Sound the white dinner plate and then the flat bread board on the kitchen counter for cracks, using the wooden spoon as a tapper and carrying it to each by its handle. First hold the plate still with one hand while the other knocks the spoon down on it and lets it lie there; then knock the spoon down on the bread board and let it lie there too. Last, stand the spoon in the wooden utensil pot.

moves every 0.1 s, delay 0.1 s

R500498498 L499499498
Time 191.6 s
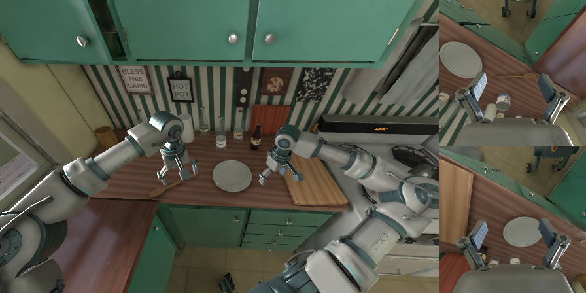C543 R553634346500600500412500453096e617588298 L466614331500600499411500454096e417573268

B503496496
B512487486
B522475474
B529466466
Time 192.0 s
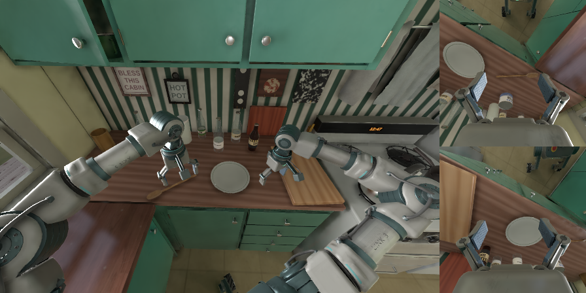C542 R555633347501600501412501453096e618588301 L467613333500600500411500454096e419573269

R507504507 L508501507 B532462464
B529466467
B521476475
B511490487
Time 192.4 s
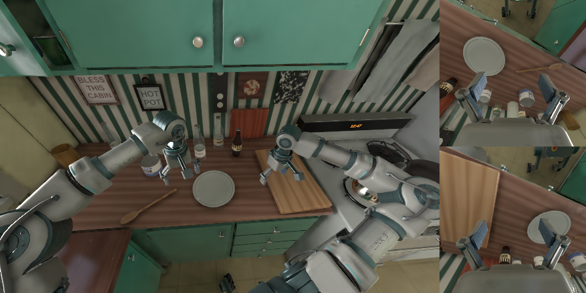C543 R554635346499600499411499454096e616589295 L467614331499600498411499454096e418573264

hold
hold
hold
hold
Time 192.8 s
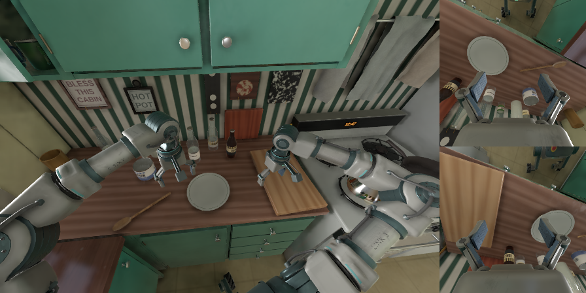C543 R551634345500600500412500453096e614586297 L463613330500600499411499454096e413572266

hold
hold
hold
hold
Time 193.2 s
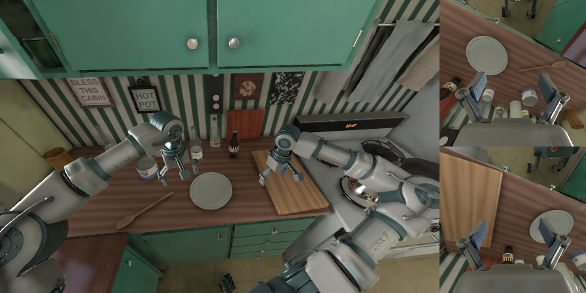C543 R554634346500600500412500453096e618588298 L466614332500600499411500454096e418573269

hold
R490501500500498500494 L493503499500496500500 B500500500
R482505504500495501478 L488508500500490500492
R473512511500490503500 L482516504501483501500
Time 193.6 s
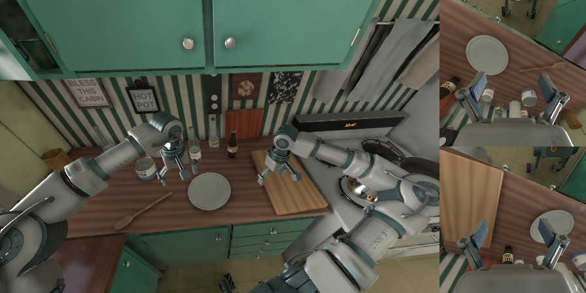C543 R551635347499600500413499451091e615587299 L465615332499600499413499450096e417573268

R465519516501486505474 L477523508501476501486
R460522518501485506500 L474527509501472501500
R458522519500484506474 L474528509501471501494
R458522519500484506500 L474527509501471502500e496507503
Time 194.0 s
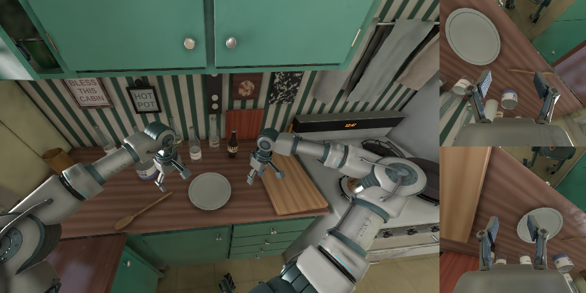C543 R536644354493600498424494435055e606582307 L455626336498600499437498422079e413576268

R457523519501484506474 L474527509501471502494
R458523519501484507500 L474527509501470502500
R458523519501485507477 L474528509501470502494
R460525519501485506500 L474528509501470502500
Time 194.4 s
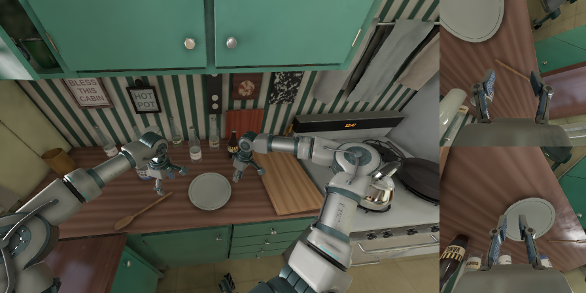C543 R518655363486599495443488419022e592581320 L444639340495600498478497403067e410579269

R462529517501485506484 L473528509501470501494
R469534513501488505500 L473528508501471501500e499514508
R476536509501491504500 L474529508501471502494e501515509
R487529505 L475532508501471502500e501519511
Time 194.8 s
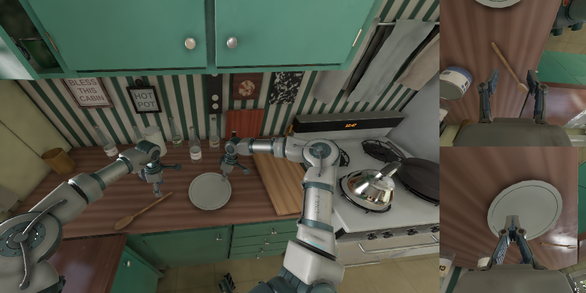C543 R503669369481598491461484409000e577587331 L433652345494600496523498403054e408585271

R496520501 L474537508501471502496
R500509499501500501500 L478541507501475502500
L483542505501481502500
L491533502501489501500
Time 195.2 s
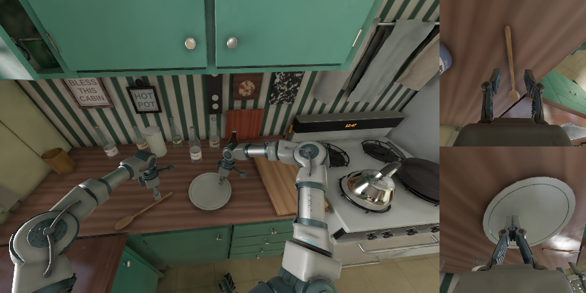C543 R501677371480597491464484408000e574592334 L422669349493600494560499420046e408594275

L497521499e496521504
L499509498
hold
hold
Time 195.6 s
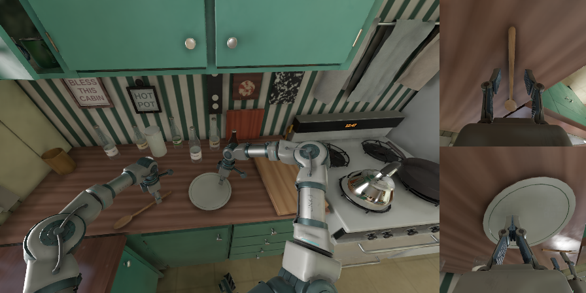C543 R501677371479597492464484408000e574592334 L421678350493600494565500424046e406601277

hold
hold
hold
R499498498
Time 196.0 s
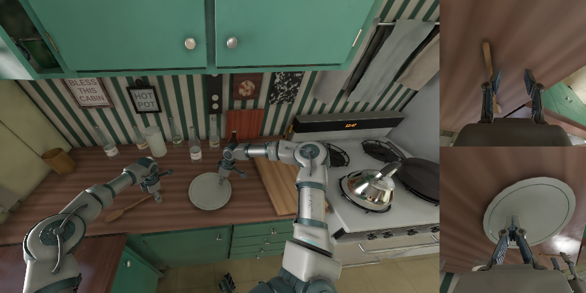C543 R501677371479597492464484408000e574592334 L421678350493600494564500423046e406601277

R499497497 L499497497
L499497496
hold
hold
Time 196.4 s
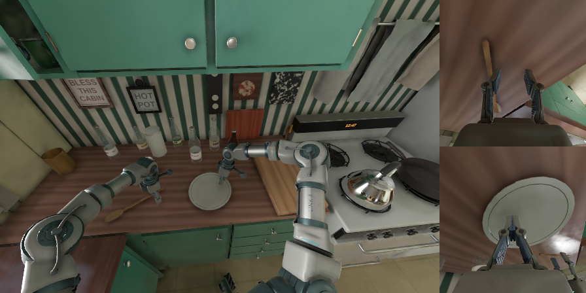C543 R501677370479597492463484408000e574591334 L421677349493600494564500423046e406601276

hold
R499501499 L495499501
R499505499 L489499504500500500497
R499511499 L480499508500501500500
R499514499500499500500 L473501511500502500493
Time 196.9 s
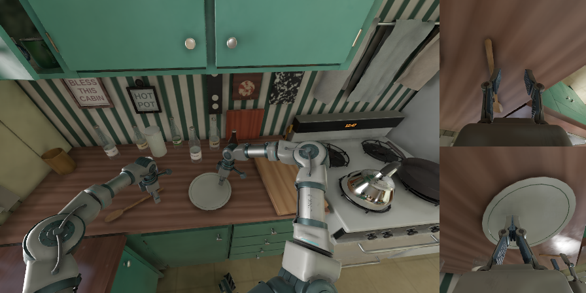C543 R501678370479597492464484408000e573592335 L418677350493600494564500423046e406602277

R499512499 L475509511
R499508499500500500500 L481517508501501500497
R500503498 L490517503
L497512499500500500491
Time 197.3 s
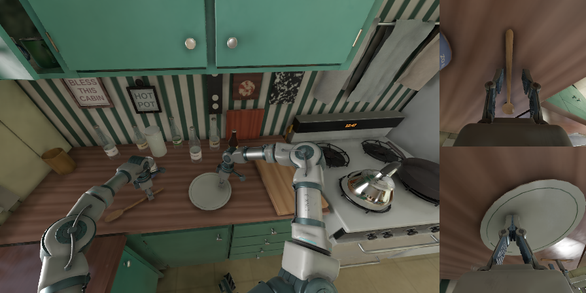C543 R500683371479597491464484408000e572595336 L409682355494600494563500422036e407610279

L500507499500500500500
R500502498 L500503499
hold
L500503499
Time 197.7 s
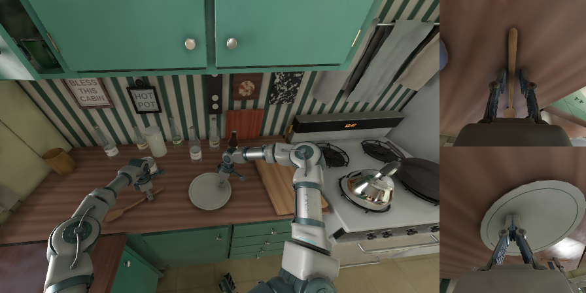C543 R500683371479597492464485408000e572595337 L407685356494600495562500422026e407613281

L500503499500500500490
L500503499500500501490
L500503499500500501479
hold
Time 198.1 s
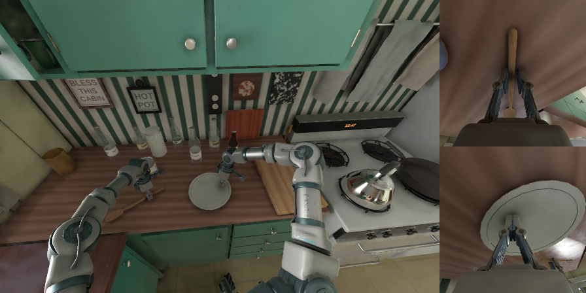C543 R500683371479597492464485408000e571595337 L407685357493600495562500422017e407613281

hold
hold
hold
hold
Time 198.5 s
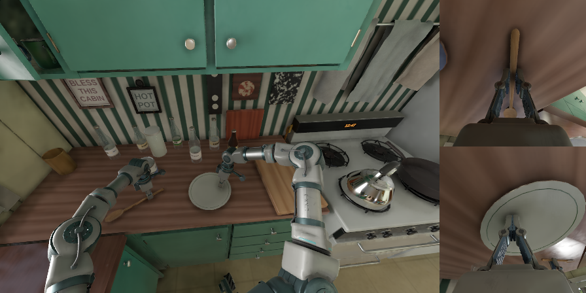C543 R500683371479597492464484408000e571595337 L407685356493600494562500422010e408613281

L499499499
L499492499
L499479499
L500465499
L500463498
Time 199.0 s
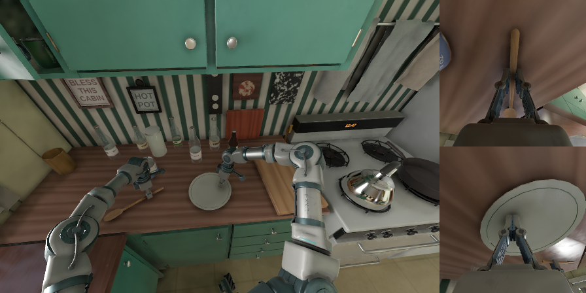C543 R500683371480598491464484408000e572595336 L408681356493600495562500422010e408610280

L500472498
L500484498
L500493498
hold
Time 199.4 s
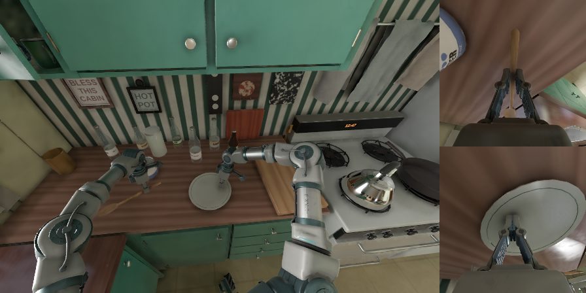C543 R500683371479598492464484408000e572595336 L408670356493600495562500422010e408605279

hold
L504499497500504500500
L510498495500510500500
L519496491500518500500
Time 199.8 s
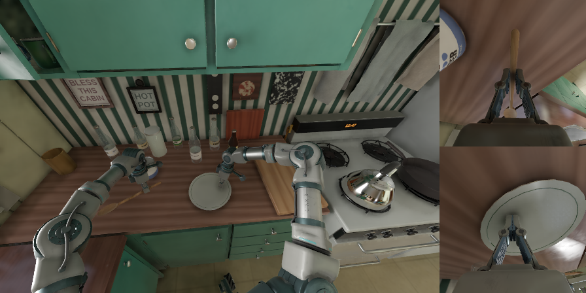C543 R500683371480598491464484408000e572595336 L409669356493600495561500420010e408604279

L527496489500524500500
L532496487500528500500e499489496
L533495487500530499500e502487497
L534495487499530499500e503491498
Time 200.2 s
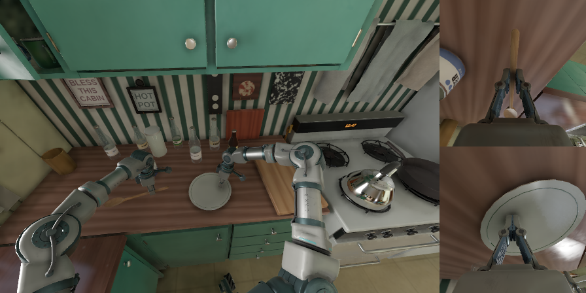C543 R500683371480598492464484408000e572595336 L419668352491600498531501405010e405599276

L534495487499530500500
L534495487500530500500
L532496487500529499500
L533496487499529499500
